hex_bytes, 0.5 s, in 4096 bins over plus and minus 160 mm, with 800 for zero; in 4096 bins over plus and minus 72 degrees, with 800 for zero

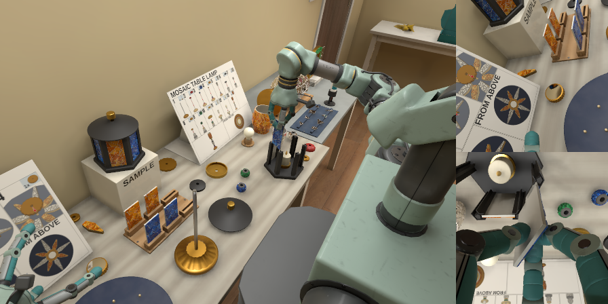R 201 558 896, -3 100 -1, -90 -3 -42, 0, tips 0 -10 145, 5 4 145, -5 4 144. L -304 529 326, 13 30 94, 99 2 -14, 142, tips 0 82 147, 71 -41 147, -71 -41 147. Base. Camera 767, 3 60 80, 100 -4 0

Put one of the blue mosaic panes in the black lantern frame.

7FD7F695A8008008009A2800800800800800800800800800800800800800800800000800800800800800800800800800800800800
